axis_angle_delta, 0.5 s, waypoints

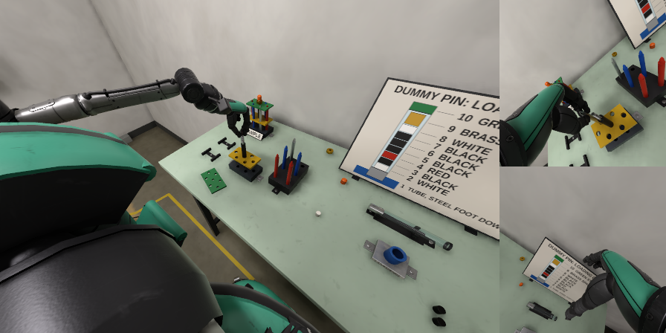R 564 -88 1314, 0 0 -100, 100 0 0, 96, tips 15 -12 123, 21 106 124, 4 106 125, -13 107 122, -28 104 102. L 435 378 1009, 8 -2 -100, -98 15 -9, 1, tips 16 -39 124, 24 -54 125, 6 -56 125, -10 -43 56, -22 -42 51. Base. Head 39 43. Camera 100 52 1339, 51 45 -73, 62 -78 -5

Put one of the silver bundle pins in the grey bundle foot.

right position: 0.0 0.0 0.0
left position: 0.0 0.0 -2.3; rotation: -0.23 -0.94 0.26 0.1; gripper: 0.0; thumb: 0.1 -1.7 -0.7; index: -0.2 0.9 -0.4; middle: 0.0 1.0 -0.5; ring: 0.0 0.0 0.0; little: 0.0 0.0 0.0
base: 0.0 0.0 0.0
